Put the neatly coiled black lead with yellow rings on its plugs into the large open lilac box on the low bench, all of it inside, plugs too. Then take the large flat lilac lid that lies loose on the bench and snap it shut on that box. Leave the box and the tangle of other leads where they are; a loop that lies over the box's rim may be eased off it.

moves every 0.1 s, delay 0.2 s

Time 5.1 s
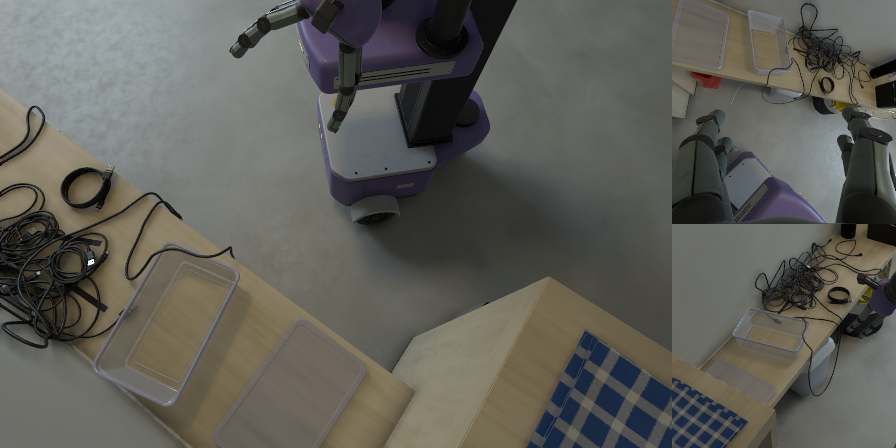C570 R487606343447581474419461545126t518426647i518574647m482574647r482426647e509499418

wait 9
R499500499
R493500494499500500500t500506500i500494500m500494500r500506500
R485501488498499499500t500512500i500489500m500489500r500511500
R474504484497499498500t500511500i500489500m500489500r500511500
R463508483496499498500t500509499i500490499m500490499r500510499
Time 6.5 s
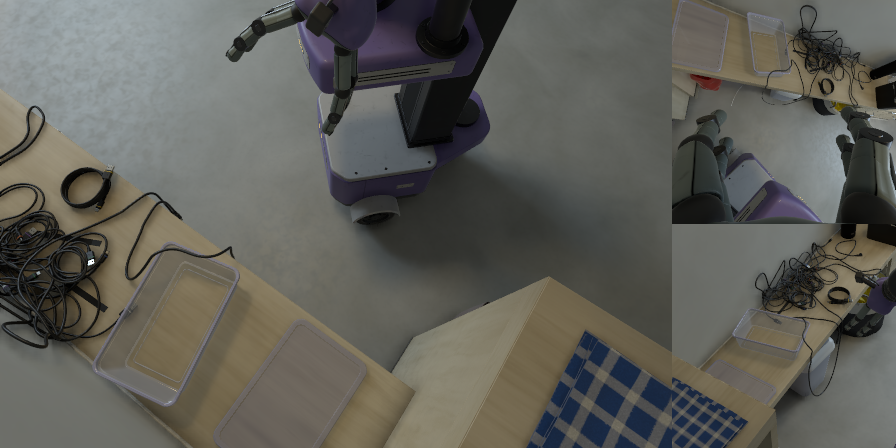C570 R484607340448581473419462545119t518433647i518567647m482567647r482433647e509499417

R456512486496498498500t500506500i500489500m500489500r500511500
R453516490495498497500t500505500i500489500m500489500r500511500
R453518494495499497500t500505500i500488500m500488500r500512500
R455519498495499498500t500507500i500489498m500489498r500511498
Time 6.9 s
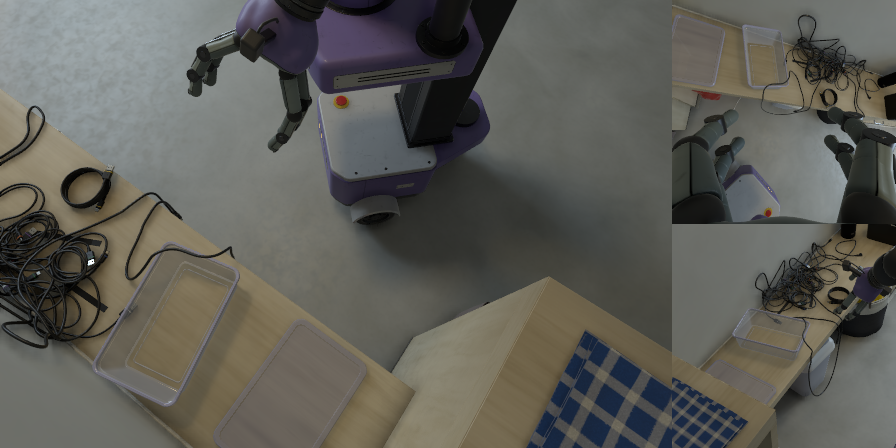C570 R468611334451581468417467545098t518442647i518556647m482556647r482444647e508499411

R462517502496498498500t500508500i500489493m500489493r500511493
R470516505497499498500t500508500i500488487m500488487r500512487
R473515505497499499500t500509497i500488486m500488486r500512486
R474515506497499499500t500509494i500489491m500489491r500511491
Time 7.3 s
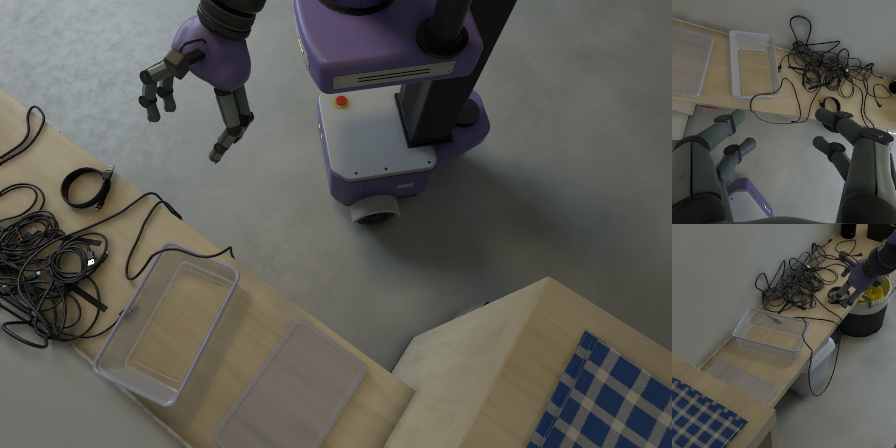C570 R449619333455581462415473545074t518451647i518540642m482540642r482460642e503501401

R475516508497499498500t500509491i500489496m500489496r500511496
R476517509496499498500t500510488i500491499m500491499r500509499
R474518510496499498500t500511489e463510500
R468521511495498498500t500509494e456514502
